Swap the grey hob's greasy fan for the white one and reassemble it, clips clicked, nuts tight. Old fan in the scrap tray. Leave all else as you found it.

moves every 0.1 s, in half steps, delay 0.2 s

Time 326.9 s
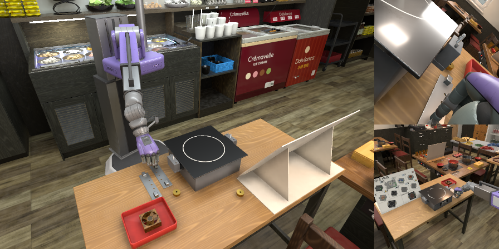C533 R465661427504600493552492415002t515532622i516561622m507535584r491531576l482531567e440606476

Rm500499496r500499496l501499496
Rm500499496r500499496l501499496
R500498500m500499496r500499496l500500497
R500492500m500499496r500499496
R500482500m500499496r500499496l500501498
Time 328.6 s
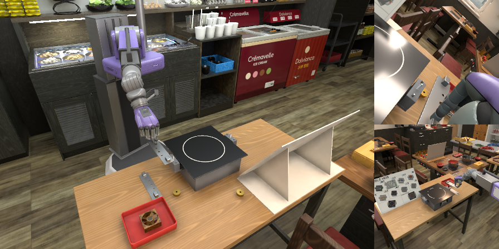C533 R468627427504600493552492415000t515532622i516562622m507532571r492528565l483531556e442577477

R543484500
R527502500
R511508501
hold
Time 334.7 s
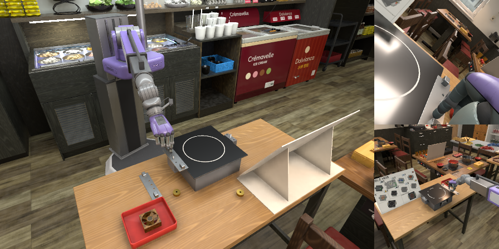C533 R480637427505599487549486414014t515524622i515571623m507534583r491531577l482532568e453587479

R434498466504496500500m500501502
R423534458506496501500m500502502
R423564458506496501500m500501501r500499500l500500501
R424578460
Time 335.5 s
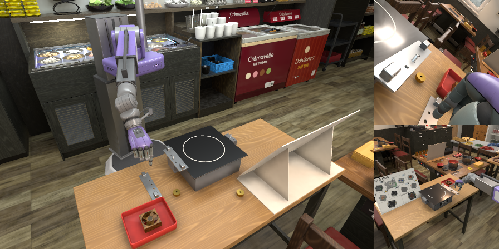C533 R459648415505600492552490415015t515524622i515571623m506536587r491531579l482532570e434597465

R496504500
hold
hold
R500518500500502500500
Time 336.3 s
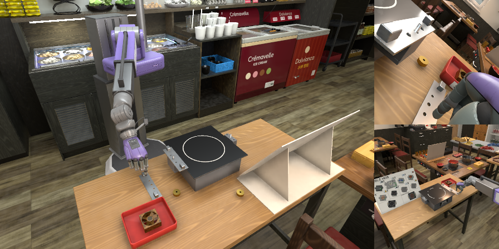C533 R456657414505600492552491415015t515524622i515571623m506536587r491531579l482532570e432605463

hold
hold
Rt500502500i501493499
Rt500504500i501492499
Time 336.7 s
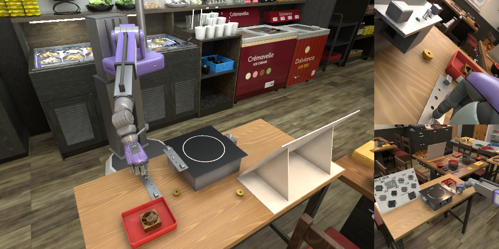C533 R456661414505600492551491415014t515524621i515571623m506536587r491531579l482532570e432607463

hold
R500500500500500500500i500499500
Rt500503501i500505501
Rt500503500
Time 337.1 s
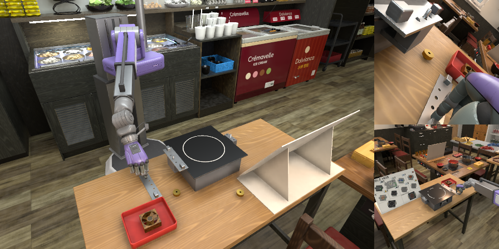C533 R456661414505600493551491415009t515527622i516564622m506536587r491531579l482532570e432607463

Rt500504500
Rt500506500
hold
Rt500504500
Rt500502499i500496499
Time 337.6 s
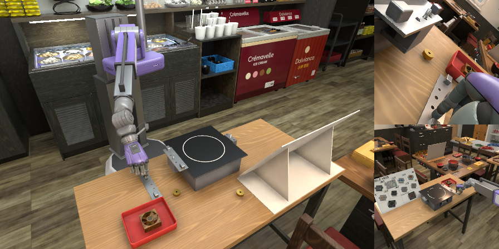C533 R456661414505600493552491415008t515530622i516569623m506536587r491531579l482532570e432607463

Rt501507497i501489498m500499498r500500497l501500499
Rt501514495i502483497m500498496r500499496l501499496
Rt501518493i502482495m500498496r500499496
Ri502484496m500498496r500499496l502499496
Rt502519493i503483495m500498496r500499496l502500496
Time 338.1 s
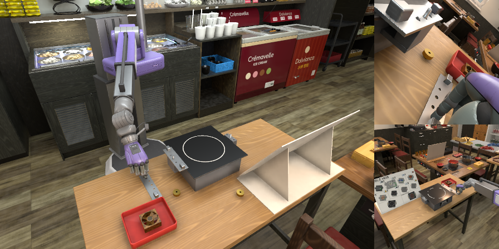C533 R456661414505600493552491415001t515533621i516563622m506535584r492531576l482532567e432607463

Rm501499496r500499496l501500496
Rt502518493m501499496r500499496l501499496
Rm500499496r500499496l500499496
Rm500499496r500499496
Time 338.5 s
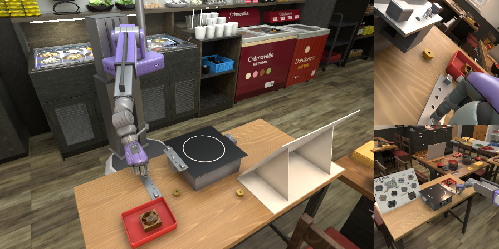C533 R456661414505600493551491415000t515534621i516563622m506533580r492530572l484531563e432607463

R502492501m500499496r500499496l500500498
R502482501m500499496r500500496l500501498
R499464502
R499448502i502482495m500500497r500500497
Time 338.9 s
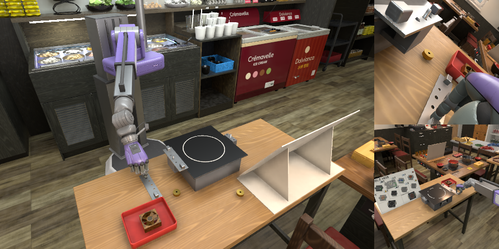C533 R456661414505600493551491415000t515534621i516563622m507532574r492528568l483530558e432607463

R504428505
R513414509t503517494m500501498r500500497
R527408517
R537406524
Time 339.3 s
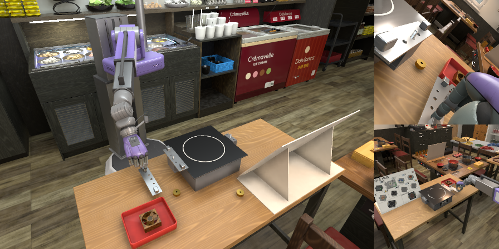C533 R457650414504600493551492415000t515534621i515564622m507532571r492528565l483531557e433599464

R548408529
R555416533
R569434540
R577452547
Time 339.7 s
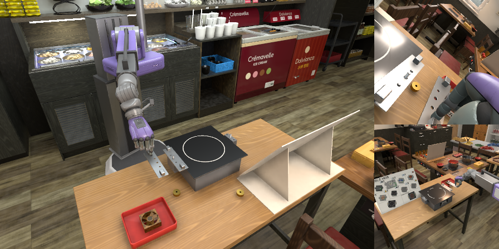C533 R466631419504600493551492415000t515534621i515564622m507532570r492528564l483531556e441581469

R586470551
R589484555
R591492554
R591494554
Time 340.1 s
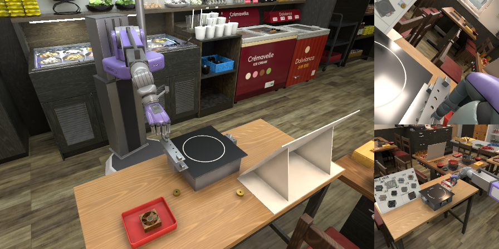C533 R482624429504600493551492415000t516534621i515564622m507532570r492528564l483531556e454575478

R591494554
R589494555
R589494555
R590494553
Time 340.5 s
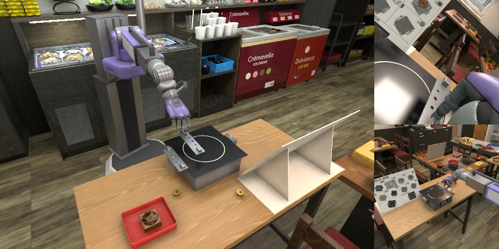C533 R498624438504600493551492415000t516534621i515564622m507532570r492528564l483531556e465575485

R591492554
R590492553499500497500
R589492555
R588494552
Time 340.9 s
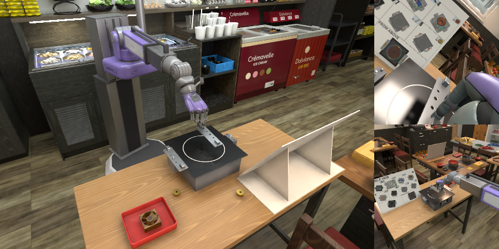C533 R515623448504600493551492415000t516534621i515564622m507532570r492528564l483531556e480575493

R581496549
R570502543
R547512531
R527518518
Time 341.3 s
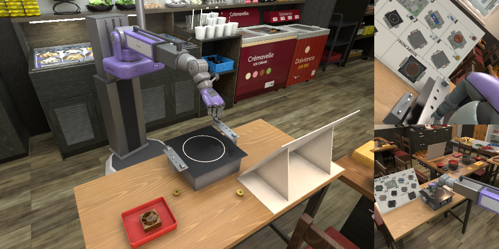C533 R532623458505600493551491415000t515534621i515564622m507532570r492528564l483531556e494574502

R510514507
hold
hold
Rt501516494i503480495
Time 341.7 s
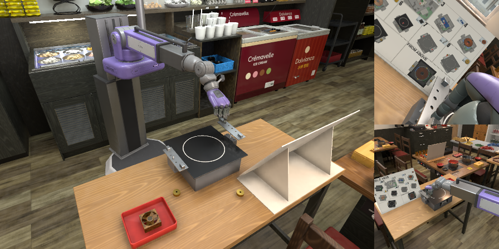C533 R538626461505600493551491415000t515534621i515564622m507532570r492528564l483531556e500577505

hold
hold
hold
Ri503483495
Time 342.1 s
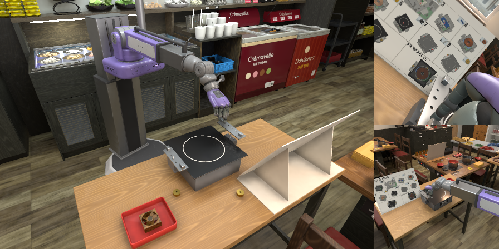C533 R538626461505600493551491415000t515533622i516562622m507532570r492528564l483531556e500577505

R496496500
hold
Rt503518493
hold
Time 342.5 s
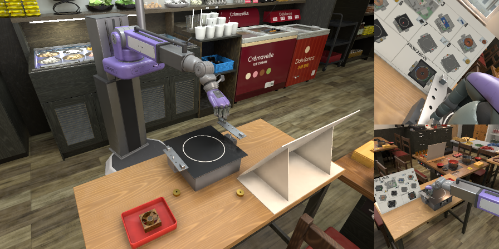C533 R538626461505600493551491415000t514533622i516563622m507532570r492528564l483531556e500577505

hold
R499510502496506498500
R499524502492512498500
R498532504490514497500
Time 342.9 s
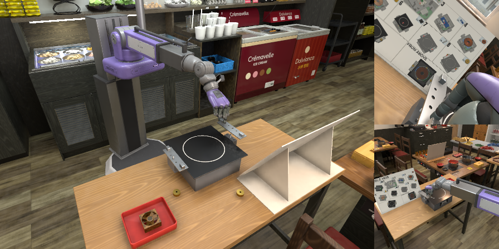C533 R537626461505600493551491415000t514534621i516563622m507532570r492528564l483531556e500577505

R496526503492512498500
R496516503495508497500
hold
Rt504518493
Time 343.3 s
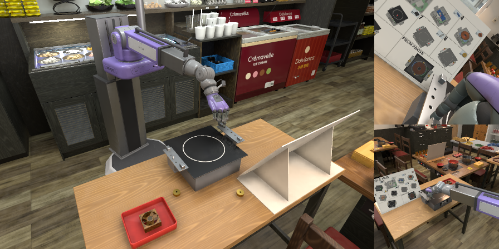C533 R537632461505599488544486411000t514534621i516563622m507532570r492528564l483531556e501583508

hold
hold
R497498501498498499500
R496500503
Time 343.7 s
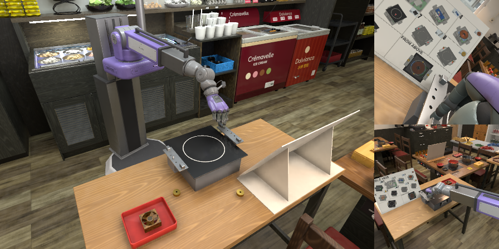C533 R537633461506599487543485411000t515534621i516563622m507532570r492528564l483531556e502584509

R495504502498498499500
R496504500
R498504499
R500502500
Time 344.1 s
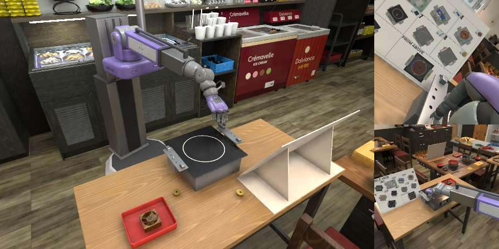C533 R537634461506599486544485411000t515534621i516563622m507532570r492528564l483531556e501585509

R501500503
hold
R496498503
hold
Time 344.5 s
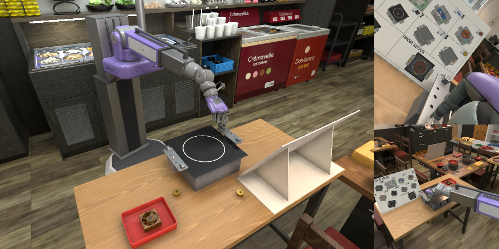C533 R537634461506599486544485411000t516534621i516563622m507532570r492528564l483531556e501586509

R496498500
R498498499
hold
hold
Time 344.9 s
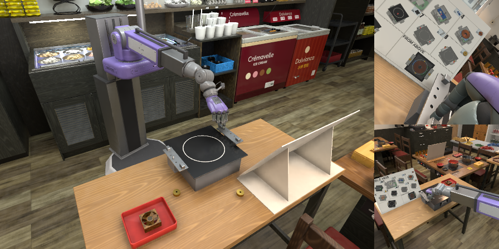C533 R537634461506599486544485411000t516533621i516563622m507532570r492528564l483531556e501586509

R499498502
R501498503
R502498501
R503498499
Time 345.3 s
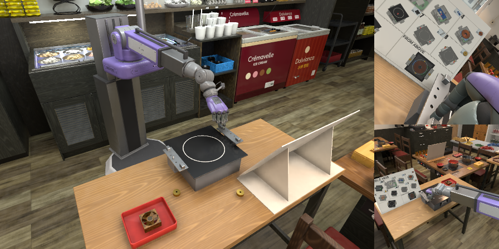C533 R537634461506599486544485411000t516533621i516563622m507532570r492528564l483531556e501586509

R502498501t503518493i502483495
hold
R498498504
hold
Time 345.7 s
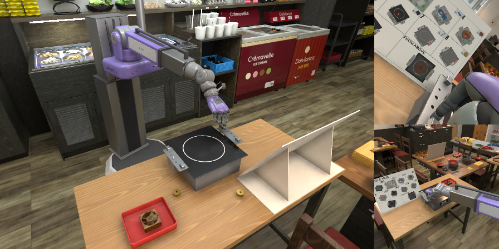C533 R538634461506599486544485411000t517533622i516563622m507532570r492528564l483531556e502586509

R495496502
R494496499
hold
R498498499
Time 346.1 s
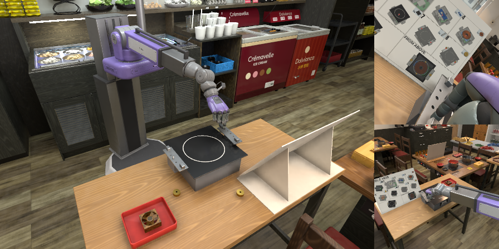C533 R538634462506599486544485411000t517533622i516563622m507532570r492528564l483531556e501586509

R500498500
Rt501518493
hold
hold
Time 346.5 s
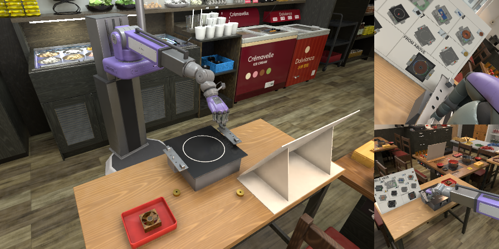C533 R538634462506599486544485411000t517533622i516563622m507532570r492528564l483531556e502586509

R501498503
R504498505
R507498504
Rt500518493
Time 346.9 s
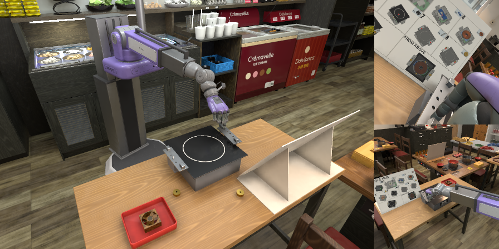C533 R538634462506599486544485411000t517533622i516563622m507532570r492528564l483531556e502586509

R504498502
R501498503
R498498504
R495498504
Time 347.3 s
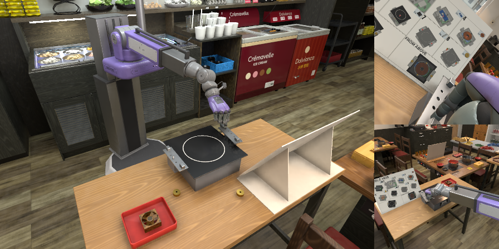C533 R539634462506599486544485411000t517533622i516563622m507532570r492528564l483531556e503586510

R495498502
R496498500
hold
R498498499
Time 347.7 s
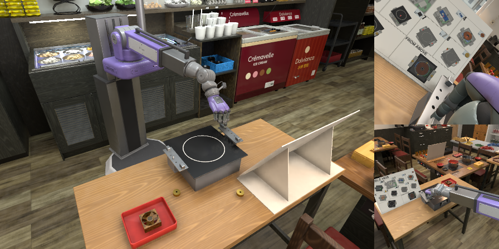C533 R539634462506599486544484411000t516534622i516563622m507532570r492528564l483531556e503586510

R500498500
hold
hold
Rt500517494i503482495
hold
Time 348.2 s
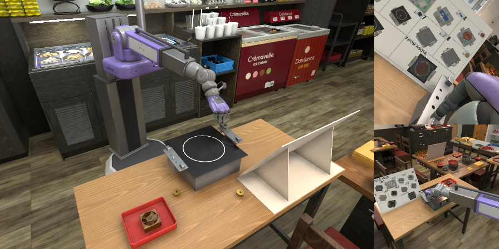C533 R539635462506599486544485411000t516534622i516563622m507532570r492528564l483531556e503586510

R496498498
R491498495
R492498494
R496498495
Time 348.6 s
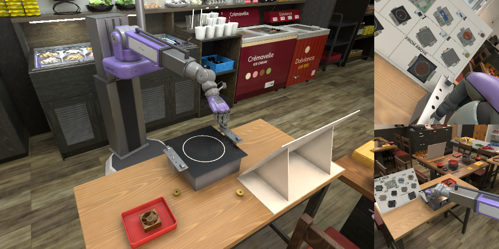C533 R539635462506599486544485411000t516533622i516563622m507532570r492528564l483531556e502586510

R501498498
R501498503
R500498504t502518493
R497498505
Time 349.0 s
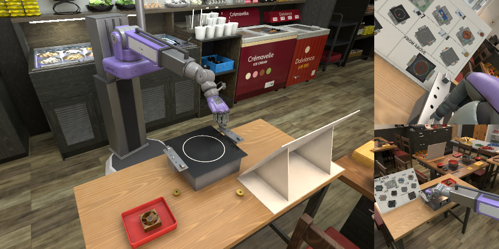C533 R539635462506599486544485411000t515533622i516562622m507532570r492528564l483531556e502586509

R495498502
R494498499
hold
R498498499
